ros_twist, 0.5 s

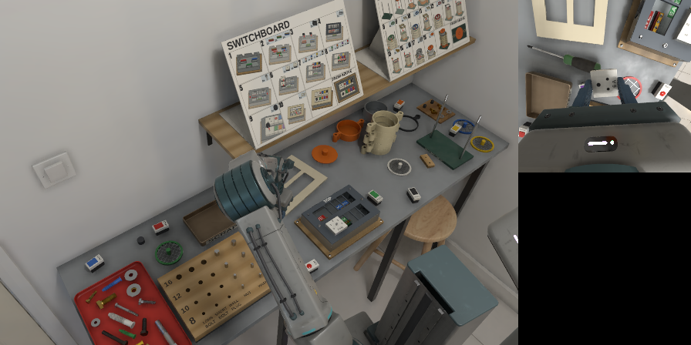R -93 -527 115, -14 -8 -99, -53 85 1, 46. Base. Camera 322 181 1182, -31 -60 -74, -89 45 0

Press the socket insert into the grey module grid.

twist: {linear: {x: -0.235, y: 0.069, z: -0.007}, angular: {x: -0.04, y: 0.06, z: -0.60}}
gripper: {position: 0.036}
cmd_vel: {linear: {x: 0.000, y: 0.000}, angular: {z: 0.000}}
